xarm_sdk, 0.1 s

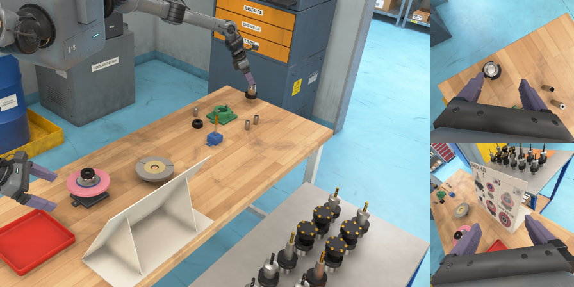R 280 -468 308, 58 53 -62, 56 -81 -17, 94. L 451 805 146, 39 24 -89, 52 -85 0, 76. Base. Camera 974 -1225 1118, -26 79 -55, 93 36 8
right.set_servo_cartesian([280.3, -468.3, 308.0, -164.4, -50.0, 22.8])
right.set_gripper_position(850)
left.set_servo_cartesian([450.9, 804.8, 145.8, 179.9, -27.5, 31.4])
left.set_gripper_position(687)
base.move(0.0, 0.0, 0.0)

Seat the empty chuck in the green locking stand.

right.set_servo_cartesian([280.2, -468.4, 308.1, -164.4, -50.0, 22.8])
left.set_servo_cartesian([451.6, 815.6, 149.7, 180.0, -27.9, 33.8])
